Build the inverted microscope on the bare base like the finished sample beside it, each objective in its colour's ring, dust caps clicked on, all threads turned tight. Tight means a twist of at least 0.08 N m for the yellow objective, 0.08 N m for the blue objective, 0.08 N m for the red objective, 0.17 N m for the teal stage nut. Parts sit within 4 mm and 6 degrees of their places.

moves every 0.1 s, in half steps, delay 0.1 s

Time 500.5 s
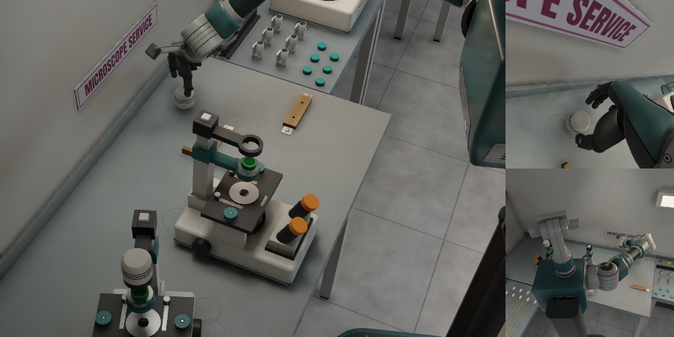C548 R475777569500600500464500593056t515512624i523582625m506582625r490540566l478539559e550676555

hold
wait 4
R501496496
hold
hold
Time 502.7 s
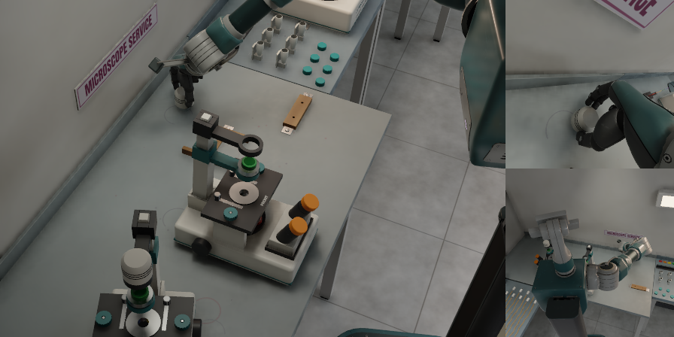C548 R476787570499600500464500593048t515516624i523579625m506579625r490540566l478539559e549683552

Rt500499500i500495500m500496500r500500501
Ri500496500m500496500l500500501
Ri500496500m500496500
Ri500496500m500496500
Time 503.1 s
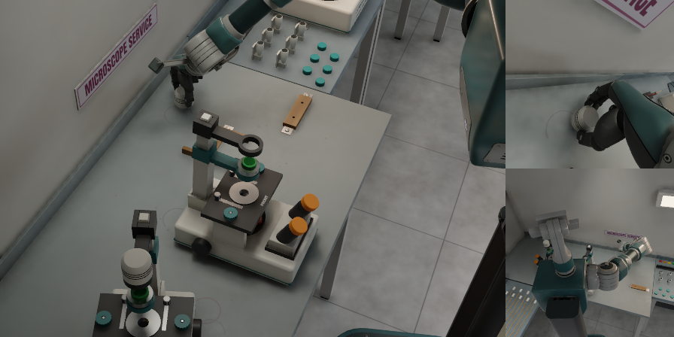C548 R476787570499600500464500593042t515517624i523574625m506574625r490540566l479539560e549683552

Ri500496500m500496500
Ri500496500m500496500
Rt500501500i500501500m500501500
Rt501509499i500499499m500498499r500500499l500500499
Rt501516498i500495499m500495498r500500497l500500497
Rt501518497i499492499m500492498l501500497
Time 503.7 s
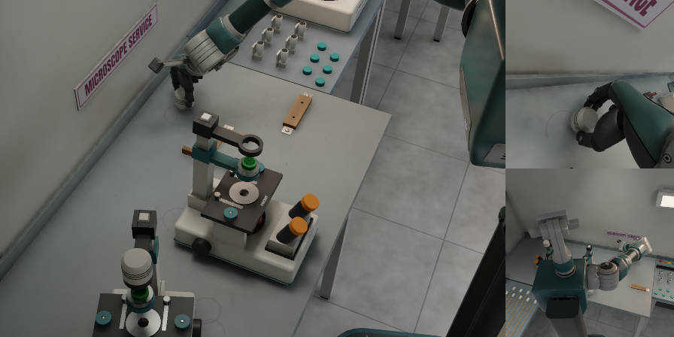C548 R476787570499600500464500593039t515517624i523571625m506571625r490540566l479539560e549683552

Rr500500497
Rt501517497i499490498m500490497r500500497l501501498
Rr500500497l500500498
Ri499491498r500500497l500500498
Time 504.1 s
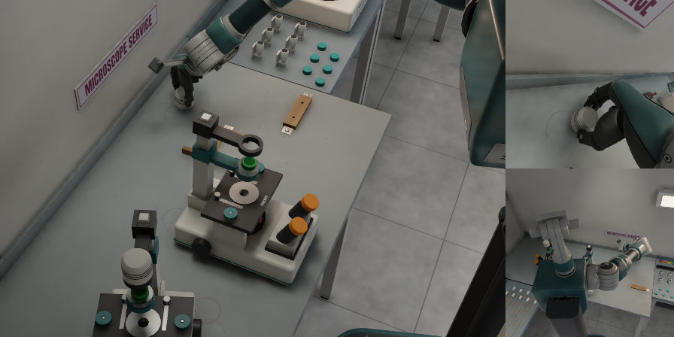C548 R476787570499600500464500593037t515519624i523570625m506570625r490540562l479540556e549683552

Rr500500497l500500498
R501492499
R501482499r500501497l500501498
R503460497
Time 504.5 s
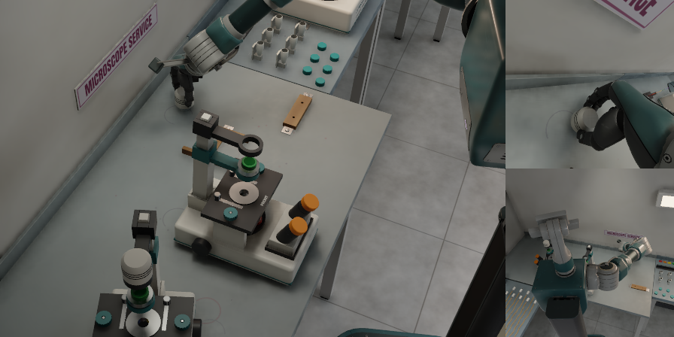C548 R476787570499600500464500593037t515518624i524570625m506570625r490540559l479540554e549683552

R504438493
R505416483r500501499l500501499
R506402470
R509396456
